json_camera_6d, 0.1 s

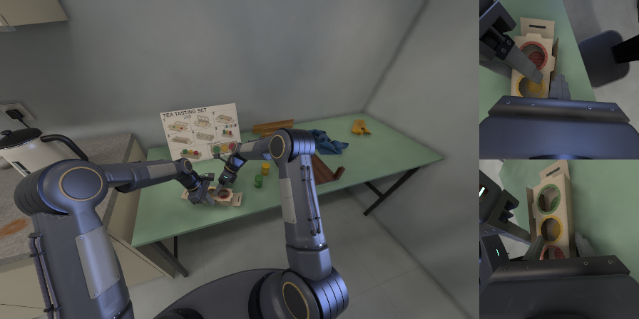R -108 147 768, -52 81 28, 13 -26 96, 62. L -124 191 711, 42 71 57, -14 67 -73, 0. Camera 671, 0 -73 -69
{"right": {"position": [-0.108, 0.147, 0.768], "rotation": [-0.846, -0.532, -0.029, 0.128, -0.256, 0.958], "gripper": 0.062}, "left": {"position": [-0.124, 0.191, 0.711], "rotation": [0.896, -0.223, -0.384, -0.144, 0.672, -0.727], "gripper": 0.000}}

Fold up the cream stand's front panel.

{"right": {"position": [-0.109, 0.154, 0.769], "rotation": [-0.851, -0.524, -0.036, 0.126, -0.269, 0.955], "gripper": 0.062}, "left": {"position": [-0.124, 0.190, 0.714], "rotation": [0.898, -0.222, -0.380, -0.139, 0.677, -0.723], "gripper": 0.000}}
